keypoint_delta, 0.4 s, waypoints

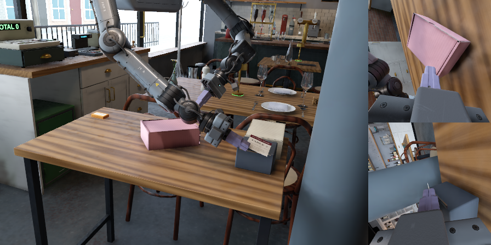R 211 388 882, 86 37 -35, -35 93 14, 0. L 72 339 1151, -60 70 -39, 58 72 38, 0. Camera 1305, 2 34 94, 100 -5 0

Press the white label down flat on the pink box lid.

R499500500499501499499501499 L499500500503503501497497498
